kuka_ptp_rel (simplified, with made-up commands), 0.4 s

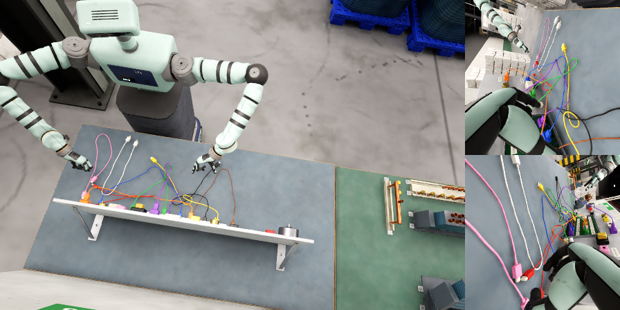R joints 96 71 -121 111 -7 -3 54, 499 -208 75, 49 -4 -87, 7 100 0, 18, tips 13 18 91, 14 61 91, 6 36 62. L joints 92 109 -109 118 147 -27 -96, 435 369 171, 50 8 -86, -17 99 0, 61, tips 13 10 103, 12 -89 104, 5 -37 62. Torso joints 238. Base. Camera 760 481 1290, -36 0 -93, -15 99 6

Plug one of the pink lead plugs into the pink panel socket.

R: PTP_REL {A1 -7.01, A2 -12.42, A3 7.47, A4 -26.08, A5 -3.21, A6 17.57, A7 -6.26}
R: GRIP(18.6)
L: PTP_REL {A1 0.01, A2 0.17, A3 0.00, A4 0.15, A5 -0.05, A6 0.00, A7 -0.01}
L: GRIP(60.5)
